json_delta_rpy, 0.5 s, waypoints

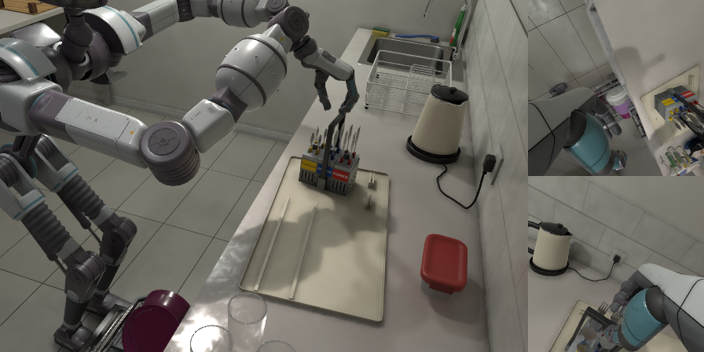R 848 150 1157, 13 11 -98, 99 -4 13, 24, tips 21 36 154, 30 80 155, 6 80 154. L 588 413 1139, 16 -99 0, -1 0 100, 29, tips 22 -34 153, 30 -82 155, 6 -83 154. Base. Camera 1009 -1040 1699, -23 80 -56, 94 32 7

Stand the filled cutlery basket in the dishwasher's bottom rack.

{"right": {"position": {"x": 11.5, "y": 0.4, "z": 3.9}, "rotation": {"roll": 6.1, "pitch": 5.9, "yaw": -4.6}, "thumb": {"thumb_x": -0.2, "thumb_y": 0.1, "thumb_z": 0.0}, "index": {"index_x": 0.0, "index_y": -0.4, "index_z": -0.7}}, "left": {"position": {"x": 0.0, "y": 0.2, "z": 0.0}, "thumb": {"thumb_x": 0.2, "thumb_y": -0.2, "thumb_z": 0.0}, "index": {"index_x": 0.0, "index_y": 0.5, "index_z": 0.0}, "middle": {"middle_x": 0.0, "middle_y": 0.4, "middle_z": -0.1}}, "base": {"forward": -0.1, "left": -0.1, "turn_left": 0.0}}
